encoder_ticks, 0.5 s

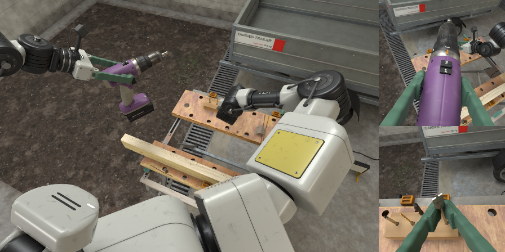R joints -39 119 39 108 -40 -52 -17, 647 -587 110, 64 -47 -61, -60 -80 -1, 4. L joints 137 8 -79 73 -57 19 -91, 655 -153 443, 14 -75 -65, -98 -19 1, 55. Torso joints 396. Camera 52 -193 948, 53 -15 -83, -35 -94 -6
1599,3405,2489,3280,1588,1451,1849,4,3608,2141,1154,2873,1399,2260,1015,55,396

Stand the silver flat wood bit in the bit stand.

1600,3404,2489,3283,1586,1449,1851,26,3609,2146,1158,2880,1400,2259,1018,45,396
